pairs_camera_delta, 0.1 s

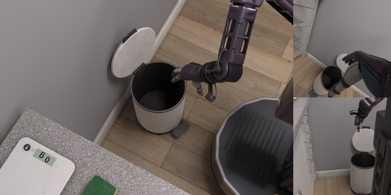R 131 -37 1218, -2 42 91, -87 -46 19, 81, tips 13 -10 103, 18 89 104, 3 90 105, -11 90 102, -24 88 86. Camera 1868, -5 -37 -93

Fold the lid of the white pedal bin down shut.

position x=-28 y=-36 z=+31 rotation rx=-1.2 ry=-1.9 rz=+1.6 thumb thumb_x=+0 thumb_y=+0 thumb_z=+0 ring ring_x=+0 ring_y=+0 ring_z=+0
